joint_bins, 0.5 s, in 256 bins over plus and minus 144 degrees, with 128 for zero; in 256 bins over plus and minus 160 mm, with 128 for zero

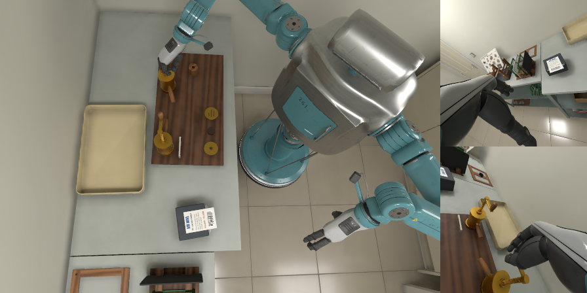R joints 87 94 -65 121 76 -71 37, 433 -439 251, 0 0 -100, 99 -13 0, 0, tips 15 40 124, 21 61 125, 4 50 125. L joints 129 69 -91 126 84 -86 57, 441 279 337, 0 0 -100, -100 0 0, 96, tips 15 12 123, 21 -106 124, 4 -106 125. Torso joints 297. Base. Camera 725 49 1142, -25 -17 -95, -76 65 9

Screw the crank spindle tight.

126 123 129 107 132 131 110 1 129 135 125 128 121 126 128 125 126 128 128 128 128 128 128 128 255 128 128 128 128 128 128 128 128 128 128 128 128 128
